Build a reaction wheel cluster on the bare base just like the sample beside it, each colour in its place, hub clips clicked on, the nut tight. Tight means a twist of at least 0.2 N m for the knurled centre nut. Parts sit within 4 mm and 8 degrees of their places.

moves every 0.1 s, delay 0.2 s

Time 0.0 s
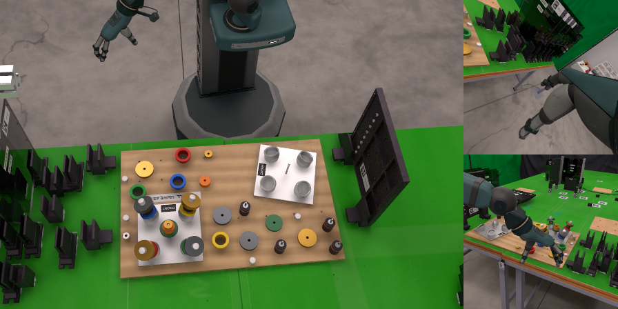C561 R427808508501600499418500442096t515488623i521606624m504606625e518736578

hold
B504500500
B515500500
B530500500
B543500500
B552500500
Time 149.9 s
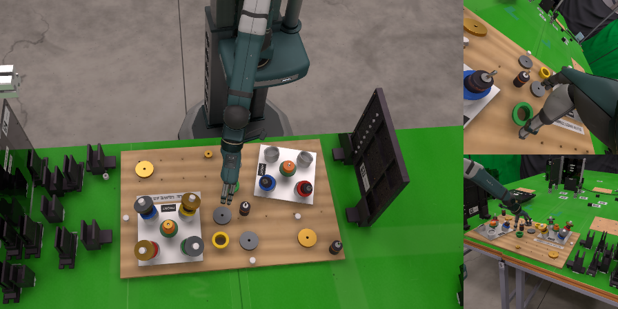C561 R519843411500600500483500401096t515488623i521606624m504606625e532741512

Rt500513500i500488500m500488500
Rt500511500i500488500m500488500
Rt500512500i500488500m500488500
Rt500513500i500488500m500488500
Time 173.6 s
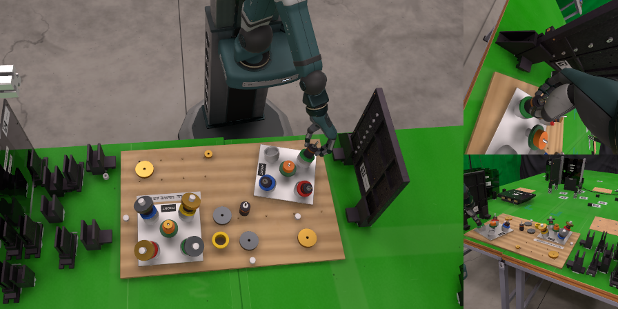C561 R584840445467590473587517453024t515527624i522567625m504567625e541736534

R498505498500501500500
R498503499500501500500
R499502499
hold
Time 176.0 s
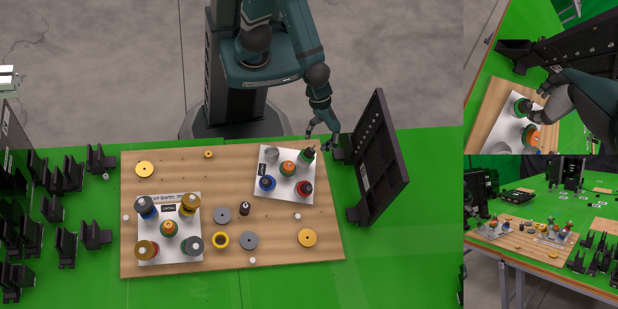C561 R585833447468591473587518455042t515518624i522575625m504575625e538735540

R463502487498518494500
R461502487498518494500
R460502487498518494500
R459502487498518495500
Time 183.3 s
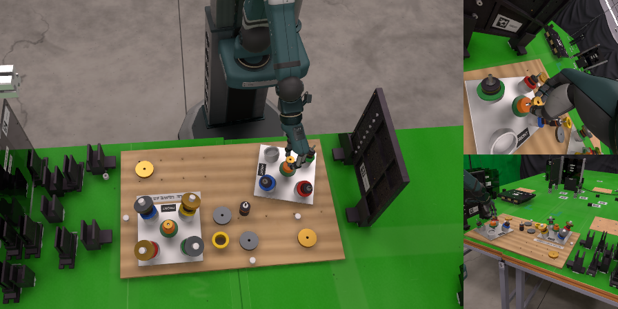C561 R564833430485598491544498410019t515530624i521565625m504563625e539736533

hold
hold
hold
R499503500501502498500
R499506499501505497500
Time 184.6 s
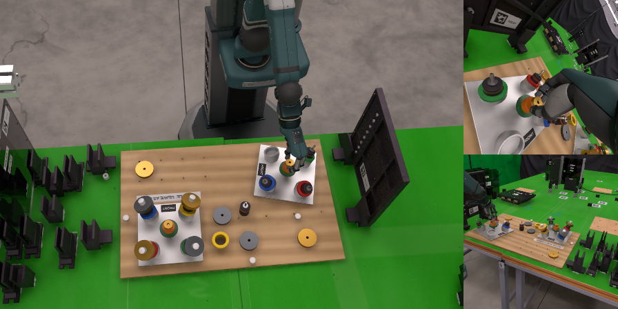C561 R564837430488599492540498408019t515530624i521565625m504563626e540736530

hold
Rt501506498i500496499m500498499
Rt500502500i500499500m500499500
Rt500499500i500501500m500501500
Rt500497500i500503500m500503500
Rt500495500i500505500m500505500
Rt500482499i500517499m500518499
Rt500473500i500526500m500522500
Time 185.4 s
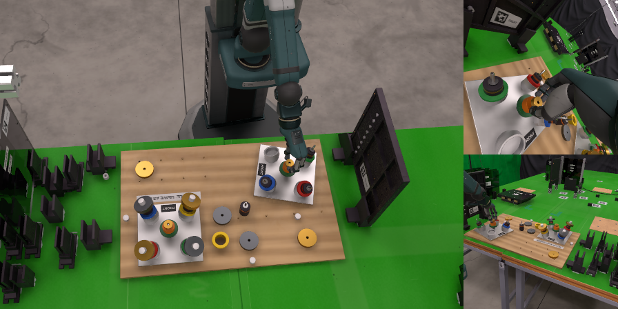C561 R564838430488599492540498408023t515528624i521567626m504566626e540736530

Rt500468500i500530500m501529501
Rt500476499i500522499m501525500
Rt500485498m500519499
Rt500493498i500505498
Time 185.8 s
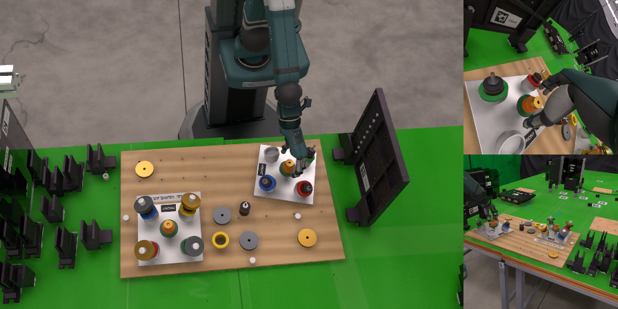C561 R564838430488599492540498408082t515498625i522598626m504593627e540736530

hold
Rm500501500
hold
hold
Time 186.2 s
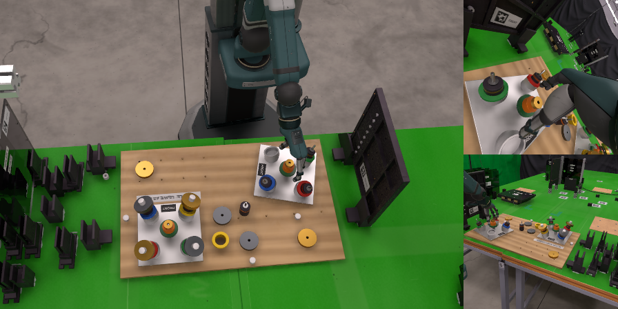C561 R564838430488599492540498408096t515488623i521602626m504606625e540736530

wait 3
R500499500
R500495500501500500500
R500490501501498502500
R500489503501485511500
R499489506502471521500
R497489506505463526500
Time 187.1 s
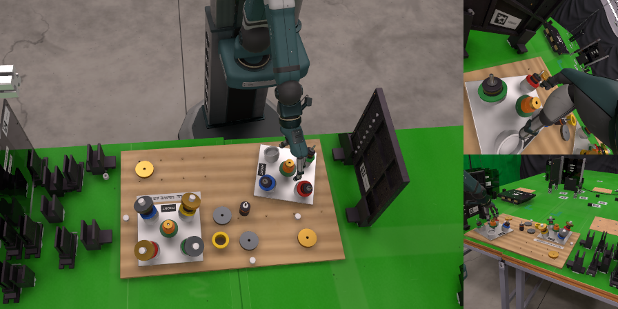C561 R564836430487599493541499409096t515487623i521602626m504606625e539736531

R493489506508460527500
R490489504512459526500i500504499
R488488500514459524500
R488487494516459520500
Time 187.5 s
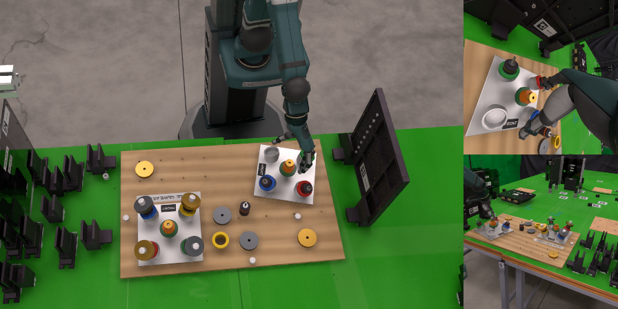C561 R562831432462591487572521434096t515487623i521602625m504606625e540736531

R489487489516458517500
R491489484515457514500
R494492481514456510500
R499496482511455507500
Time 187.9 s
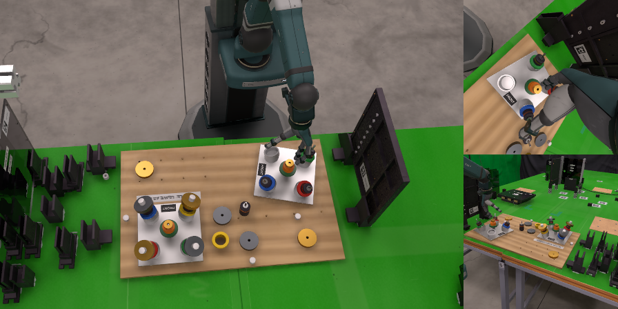C561 R557824430445579473581558503096t515487623i521605624m504606625e542738522

R504499484507455504500
R508502489503454502500
R511504492501454501500
R513506495500454500500
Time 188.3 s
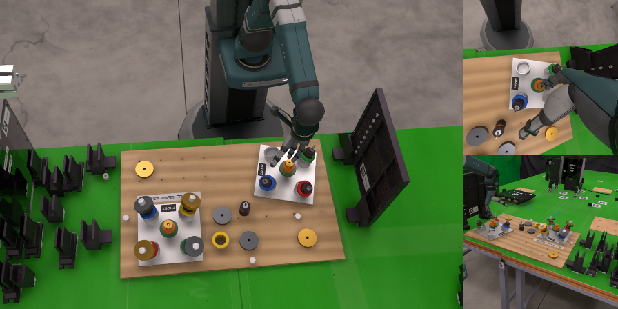C561 R557822422461579453552561560096t515487623i521606624m504606625e545741511

R512507497500457500500
R508504499500472500500
hold
hold
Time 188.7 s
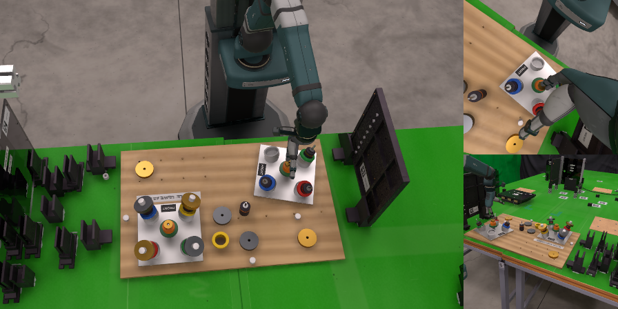C561 R563825419499580440502560580096t515487623i521606624m504606625e545742510

hold
hold
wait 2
R500506500
R499511500500503500500
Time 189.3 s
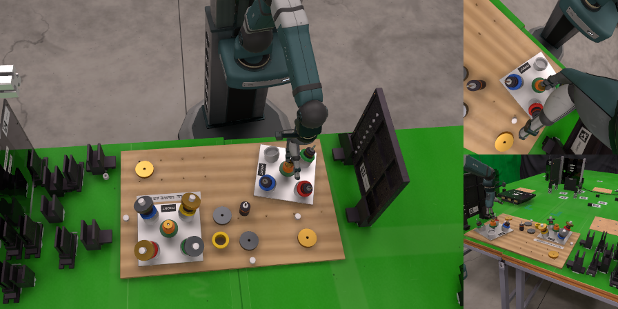C561 R564825419504580440495560580096t515487623i521606624m504606625e545742510

R493509501500523500500
R487506502500545500500
R485505504499554500500m501504500
R486505506499556500500i500503499m501505500
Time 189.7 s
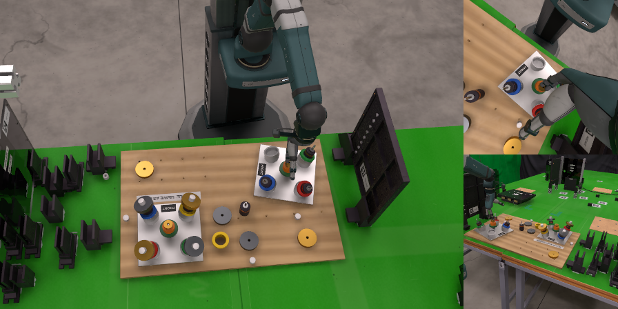C561 R562827420490580441513560579096t515487623i521603625m503603625e545742509

R487505509499556500500i500504499
R489505512499556500500m501506500
R492505514499557500500i500504498m501506500
R495505515500557500500i500505498m502507500
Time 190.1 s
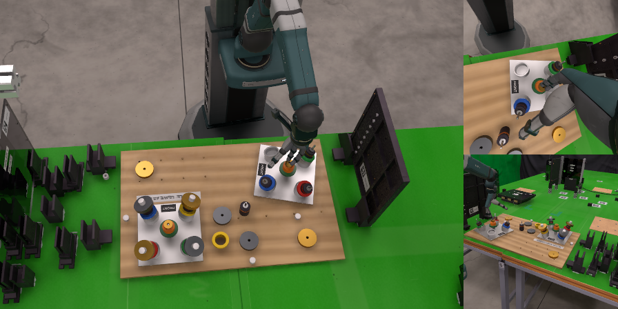C561 R556827423453580463562560550096t515487623i521604625m503603625e545742508

R498505516501556500500m502508500
R501505516501556500500i500505498
R505506515501557500500i500505498m502509499
R508506514501556500500i500502499
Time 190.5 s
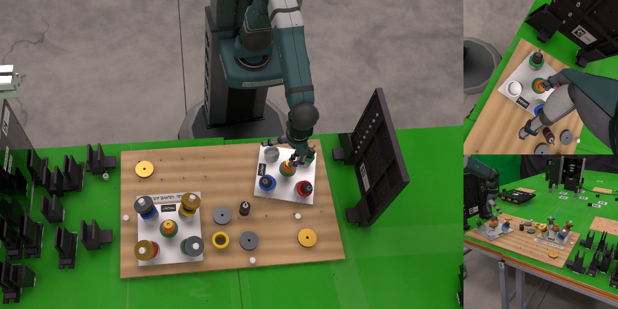C561 R555827432442580515577560478096t515487623i521605624m504604625e544742510

R510506512502556500500i500501500m501509499
R512505510503556500500i501500500m501509499
R514506507503557500500i500501500m501509500
R516506504503557500500
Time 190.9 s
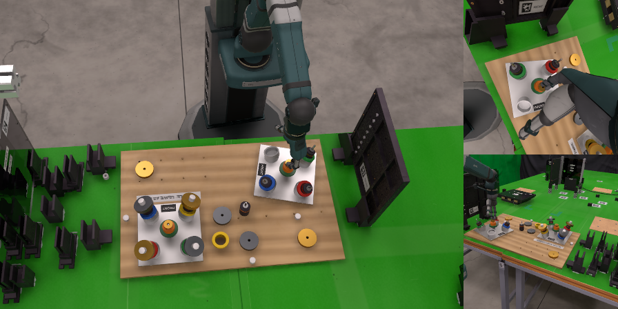C561 R560827438474581552535558427096t515487623i521605624m504605625e543740513

R516506500503556500500
R516507497503556500500
R514507494503557500500
R513507491503557500500m502509499
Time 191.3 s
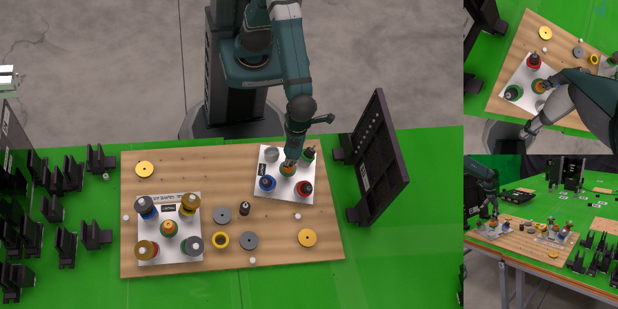C561 R567827439517581556478558422096t515487623i521605624m504606625e543740515

R511507489503556500500
R509507487502556500500
R505508485501556500500
R502508484501556500500
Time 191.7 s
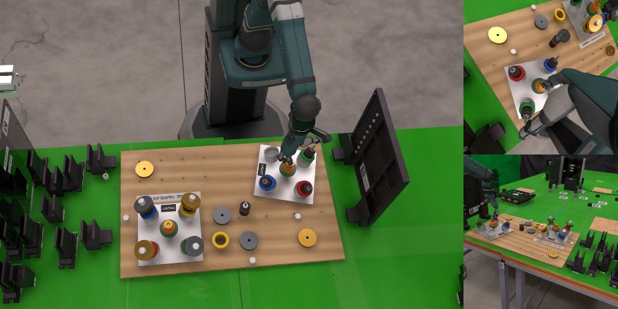C561 R574826432557580519425560473096t515487623i521605625m504607625e543740515

R499508485501556500500
R496507485500557500500
R493507486499557500500
R491506488499552500500
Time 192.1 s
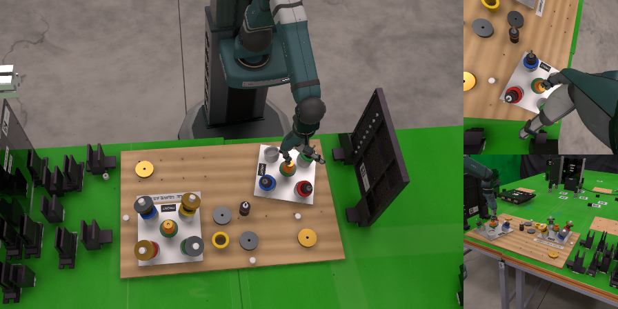C561 R573826425556580477426560531096t515487623i521605625m505606625e545740513

R494500493498533499500
R498495496m500509499
R500495499
Rm499502499
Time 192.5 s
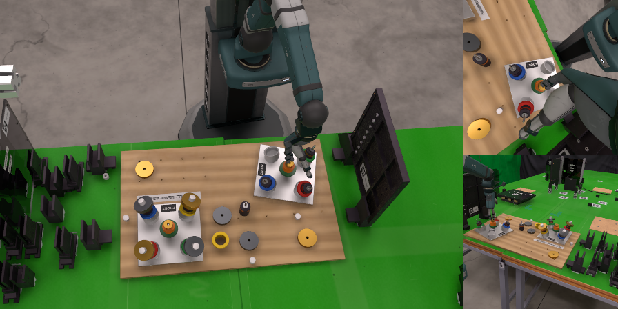C561 R568826420527580447464560572096t515487623i521605625m505610625e545741511

Rm499494500
R500500499500500500500m499493501
Rm500494501
hold
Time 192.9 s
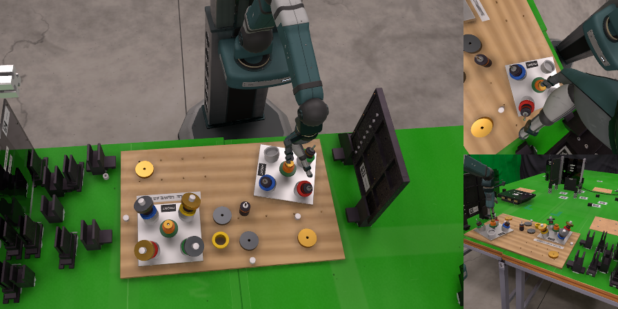C561 R568825419527580446464561571096t515487623i521605625m504613624e545741512

hold
Rm500499500
hold
R500500501500499500500
R504501504500481500500
R509501507500459500500
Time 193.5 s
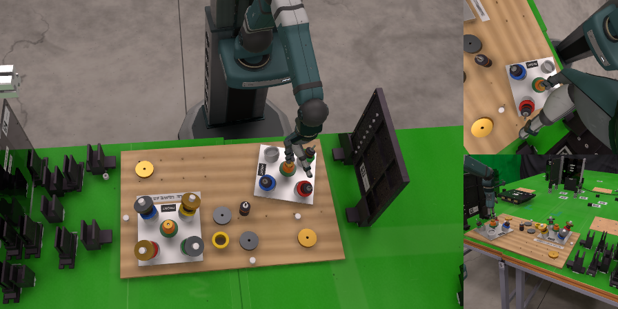C561 R568825419527580446464560571096t515488623i521605625m504607625e545741511

R510500510500447500500
R509500513500445500500
R506500515500444500500
R503500516500444500500
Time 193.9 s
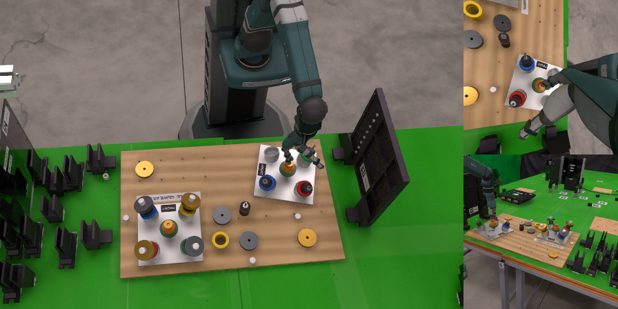C561 R573825424553580471430560538096t515488623i521605625m504606625e545741513

R499500516500444500500
R497500516500444500500
R494500514500444500500
R490500512500444500500
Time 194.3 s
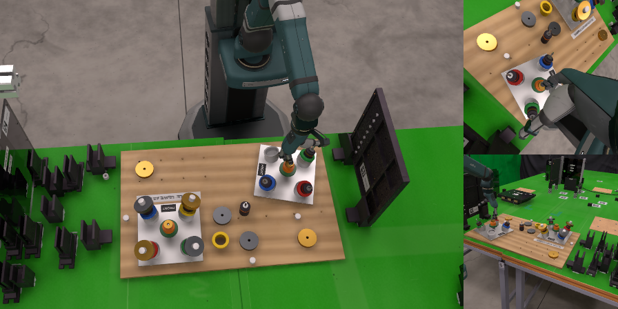C561 R574825432557580520425560473096t515488623i521605625m504606625e544740515

R487501510500444500500
R486501508500444500500
R485500504500444500500
R484500501500444500500
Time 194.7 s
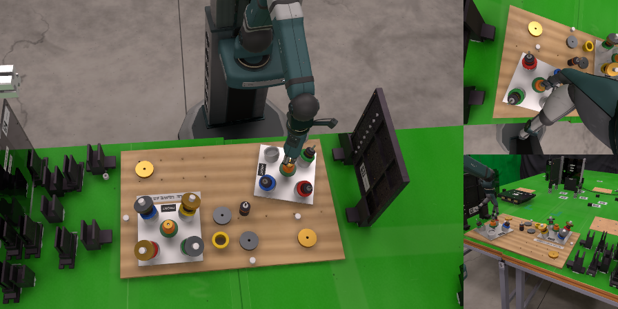C561 R569825439523580555470560426096t515488623i521605625m504606625e543739516

R484500498500444500500
R485500495500444500500
R487500492500444500500
R488500489500444500500
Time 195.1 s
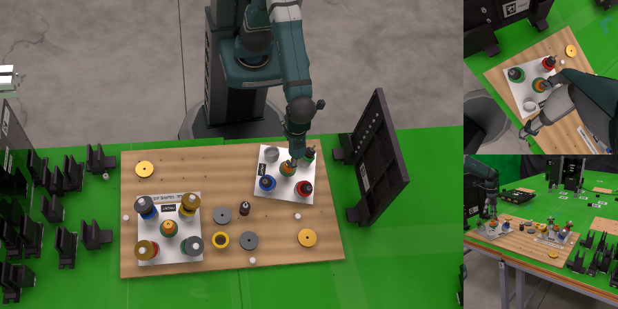C561 R560825439473580553535560428096t515488623i521605625m504606625e543740514

R491500487500444500500
R494500485500445500500
R498500484500444500500
R500500484500444500500
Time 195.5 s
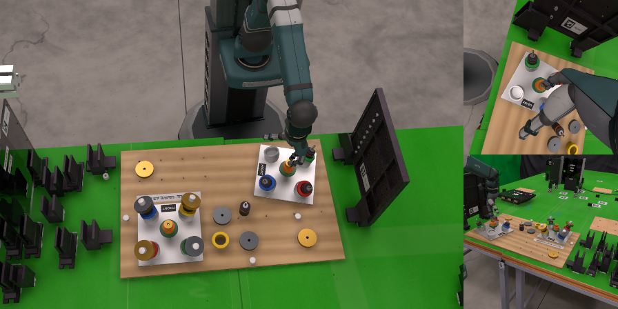C561 R554825433442580516577560478096t515488623i521605625m504606625e543741511

R503500485500444500500
R507500486500444500500
R510500488500444500500
R512499490500444500500
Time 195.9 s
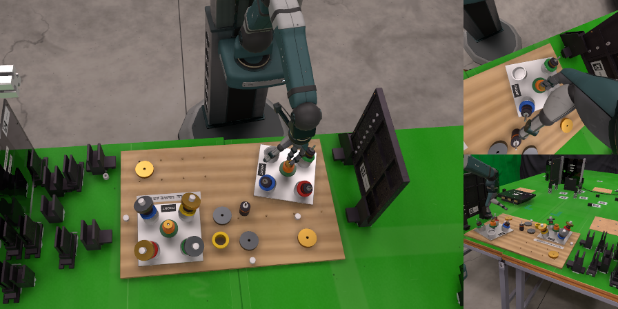C561 R555825424449580467567560543096t515488623i521605625m504606625e544742509

R514499493500445500500
R515500495500446500500
R511505497500463500500
R504510499
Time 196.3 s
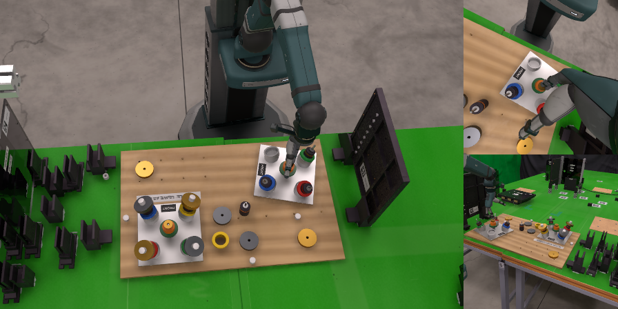C561 R562825419490580441513560579096t515488623i521605625m504606625e545742510

R495509501499516500500
R488507502499541500500
R485506503500554500500m500504500
R485506505500557500500
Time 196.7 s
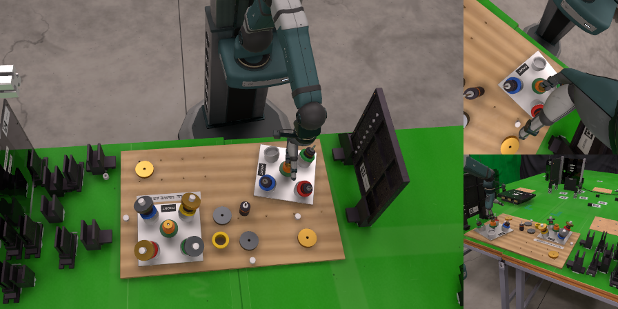C561 R562827419493580440510560579096t515488623i521603625m504603625e546742509

R487505509499558500500i501505498m501506500
R488506511499557500500i501505498m501506500
R491506513499557500500i501506498m501507500
R494506515499557500500i501506498m501507500
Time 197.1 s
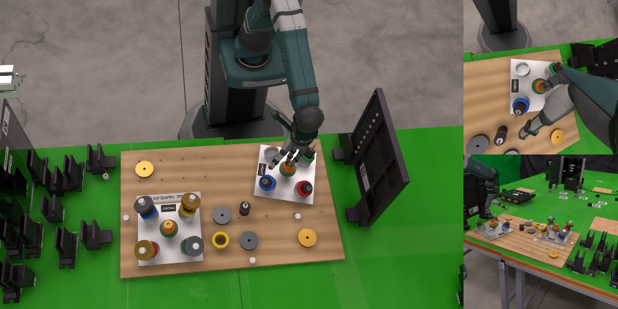C561 R556827424451580466565560546096t515488623i521603625m504603625e545742508

R497506516500558500500m501508500
R501506516501557500500i500506497m500508500
R505506515501557500500
R507506514501557500500i500506498m500509500
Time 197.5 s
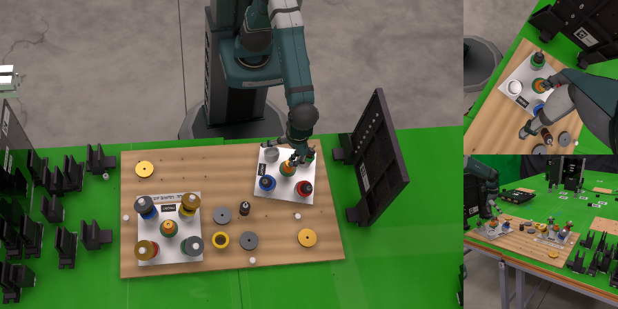C561 R554827432442580513578560481096t515488623i521604625m504604625e544742510

R510506512502557500500
R512506510502557500500i500503499m501510500
R514507507503557500500
R515506504503557500500i499500500m501509499
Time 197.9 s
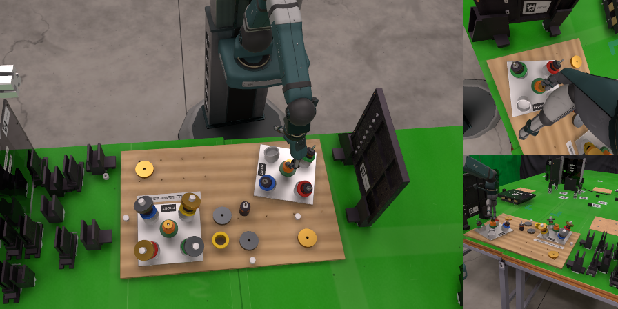C561 R559827438466581547546558433096t515487623i521608623m504604626e543740513

R516507500503557500500i500498500
R516507497503557500500i500497501
R515507494503558500500
R513507492503557500500m502510498
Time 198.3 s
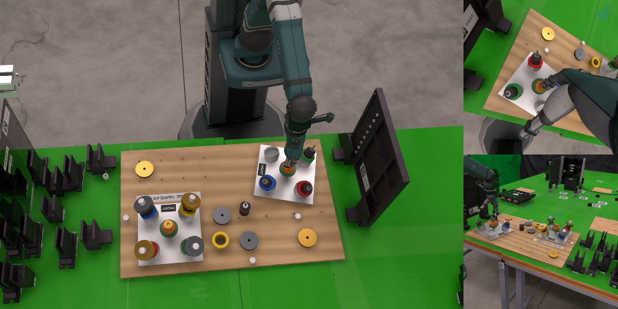C561 R568827438520581555474558423096t515487623i521607624m503605626e543740515

R511507489502556500500
R509507487502557500500
R505507485502558500500
R502508484501557500500
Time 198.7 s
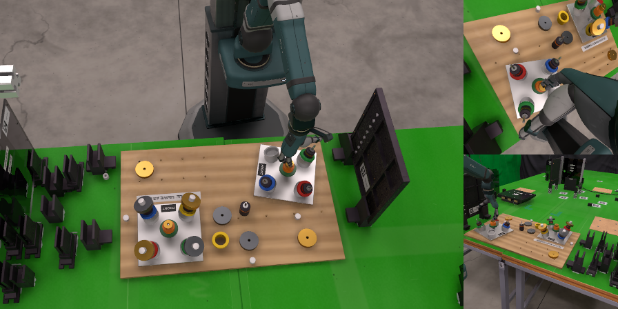C561 R574827433556580522427560468096t515487623i521606624m504606625e543740516

R499507484501557500500
R496507485500557500500
R492507487499557500500m500510498
R490507488499556500500
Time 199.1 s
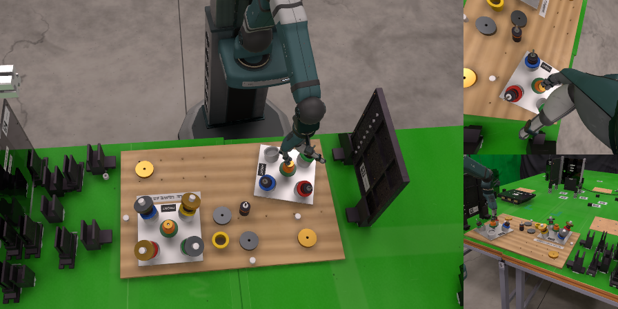C561 R573827424554580474428560535096t515487623i521606624m505606625e545741513

R493502492499539500500
R497495496m500511499
R499494498498504499500
hold
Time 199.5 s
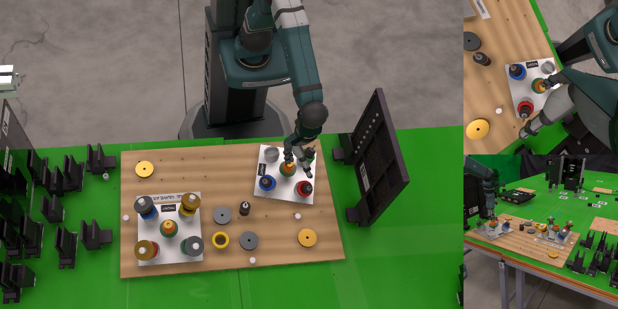C561 R569827420528581448462559571096t515487623i521606624m505607625e546742510

R500500500m499494501
R500500500500500500500m499491501
R500500500m499491501
hold
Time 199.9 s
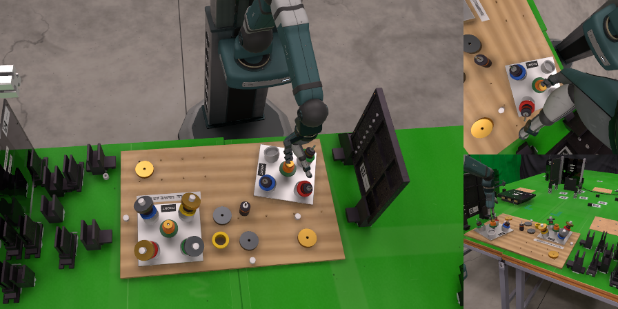C561 R568825419527580446465560571096t515487623i521606624m504613624e545741511

hold
hold
R501500501500496500500
R505501504500477500500
R510501508500456500500
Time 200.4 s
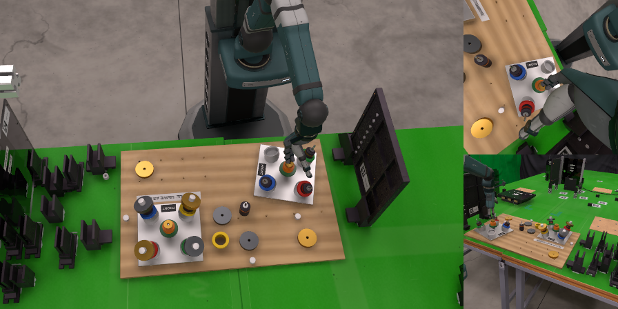C561 R568825419527580446465560571096t515487623i521606624m504606625e545741511

R511500511500446500500
R509500513500444500500
R505501515500444500500
R502500516500444500500
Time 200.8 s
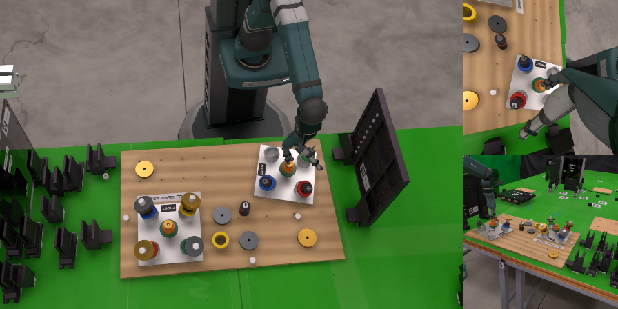C561 R572825422547580463437560549096t515487623i521606624m504606625e545741513

R499500516500444500500
R496500515500444500500
R492500514500445500500
R489500512500444500500
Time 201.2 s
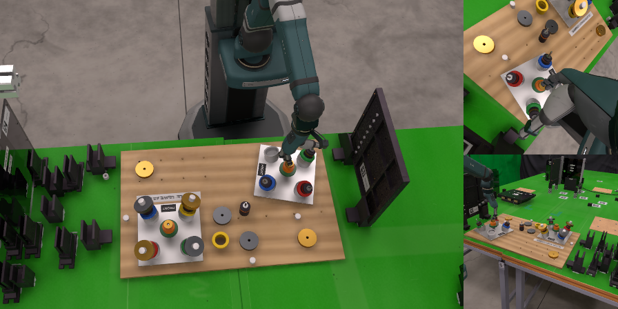C561 R575826432558580517423560477096t515487623i521606624m504606625e544740515

R487500510500444500500
R486501507500444500500
R485500504500445500500
R484500501500444500500
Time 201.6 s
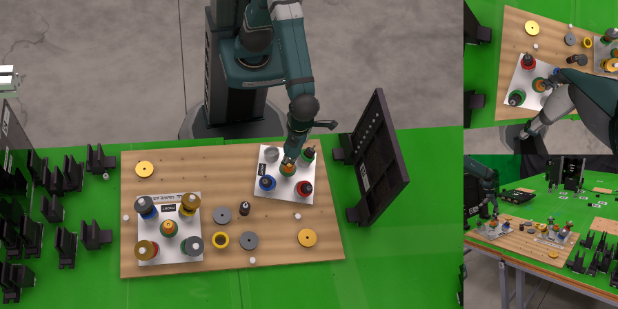C561 R570826438532580551458560432096t515487623i521606624m504606625e543740515

R484500497500444500500
R485500494500444500500
R487500491500444500500
R489500488500444500500
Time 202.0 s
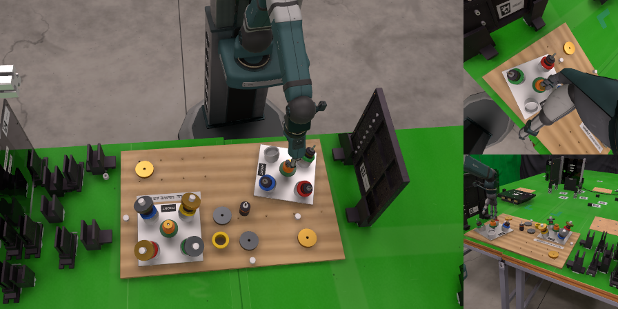C561 R562826440483580557523560423096t515487623i521606624m504606625e543740514

R492500486500444500500
R495500485500444500500
R498500485500444500500
R501500485500444500500
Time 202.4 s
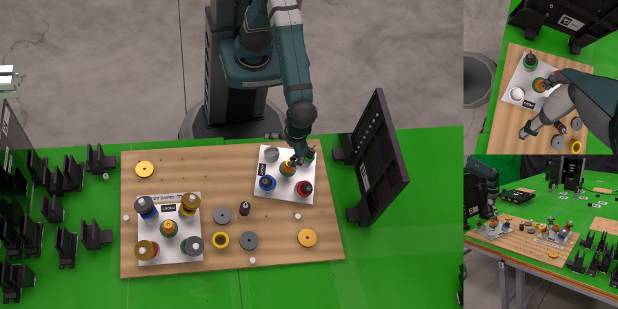C561 R554826433443580519575560473096t515487623i521606624m504606625e543741511

R504500485500445500500
R507500486500444500500
R510500488500444500500
R513500490500444500500
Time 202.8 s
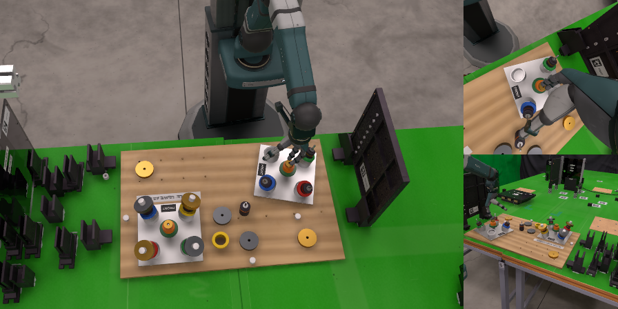C561 R554826425447580471570560538096t515487623i521606624m504606625e544742509

R515500493500444500500
R514501496500448500500
R509505498499467500500
R502510500499492500500
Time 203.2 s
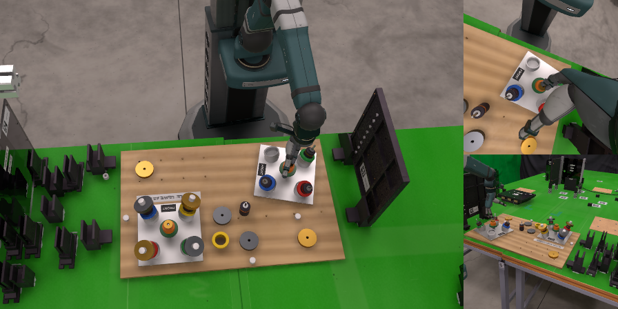C561 R561826419487580441518560578096t515487623i521606624m504606625e545742509

R494508501500522500500
R488507501500545500500
R485507504500555500500m501504500
R485507507499557500500i500504498m501505500
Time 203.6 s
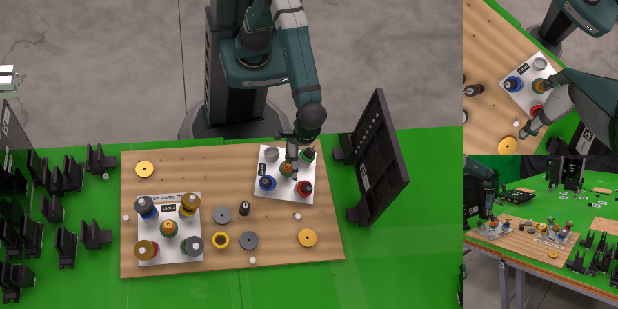C561 R563827419496580440506560580096t515487623i521603625m504603625e546742509

R487506509499557500500i500506498m501506500
R489506512499557500500m501507500
R492507514499557500500m502508500
R495507515500558500500i500506497
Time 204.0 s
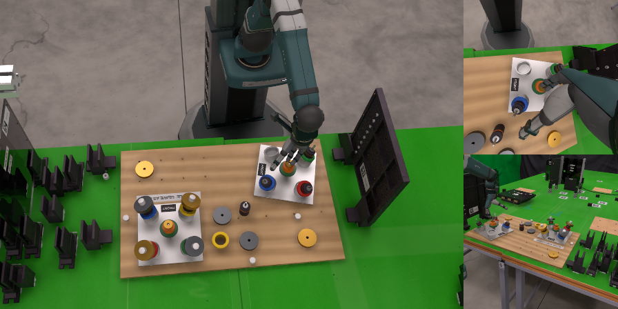C561 R556827423453580462562560550096t515488623i521603625m503603625e545742508

R498507516500557500500i500507497m502508500
R501507516500557500500m502509500
R505507515501557500500i499503499
R508507514502557500500i499500500m501510499
